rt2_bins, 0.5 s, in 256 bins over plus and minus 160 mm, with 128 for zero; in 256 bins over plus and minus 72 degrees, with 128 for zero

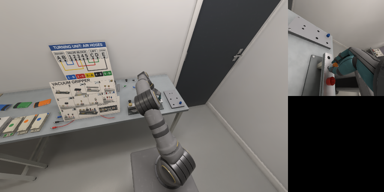R 501 -62 946, -2 0 -100, -56 -83 1, 8, tips 13 28 105, 17 50 105, 4 48 106. Base. Camera 19 142 1518, 68 -15 -72, -21 -98 0

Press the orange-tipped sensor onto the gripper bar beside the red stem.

0 128 128 126 128 128 128 255 128 128 128 128 128 128 128 128 128 128 128 128
